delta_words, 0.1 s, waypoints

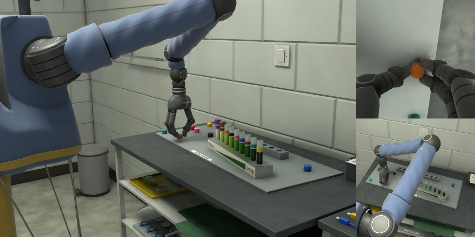R -2 480 1815, 1 100 0, -89 1 -46, 13, tips 0 -19 176, 15 17 178, -15 17 177. Camera 523, -1 22 97, 100 3 0

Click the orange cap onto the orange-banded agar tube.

R right 12 up 39 near 13 tipaway 0 close 13t500520491i500484493m500487495
